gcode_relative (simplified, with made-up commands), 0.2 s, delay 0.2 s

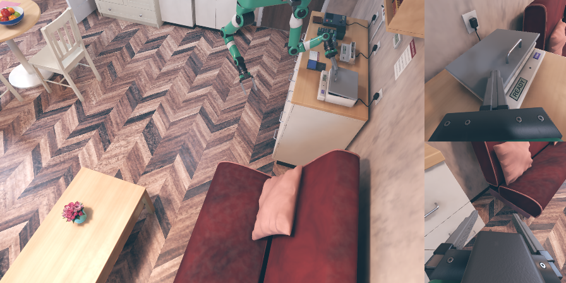R 178 -162 840, 78 17 -60, 8 -98 -17, 80. L 286 446 1007, 86 5 -51, 6 -100 0, 0. Base. Camera 1517 -879 2269, -55 17 -82, 28 96 1

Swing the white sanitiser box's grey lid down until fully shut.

T2 G91 G1 X-0.6 Y-0.6 Z-7.9
